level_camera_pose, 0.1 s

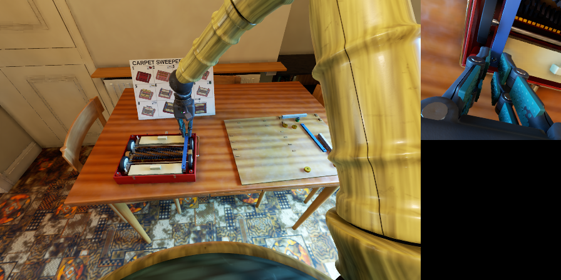R -106 521 589, -1 100 -3, -100 -1 -3, 13. Base. Head -8 44. Camera 1372, 0 70 71, 100 0 0
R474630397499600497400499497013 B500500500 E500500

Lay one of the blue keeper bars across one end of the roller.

R474631397499600499400499497000
